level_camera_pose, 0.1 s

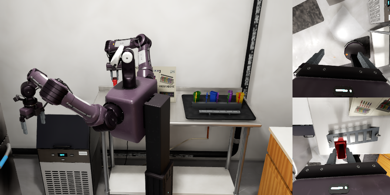R -235 803 2057, 2 100 0, 100 -2 4, 29. L -579 780 1312, 0 100 -1, 45 1 89, 110. Base. Camera 1067, 0 42 91, 100 0 0
R441701764502600500600498504029 L355695578500600499545501589110 B500500500

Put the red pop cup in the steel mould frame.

R444701766501600500600499504000 L358694579499600498546502589110 B503504526
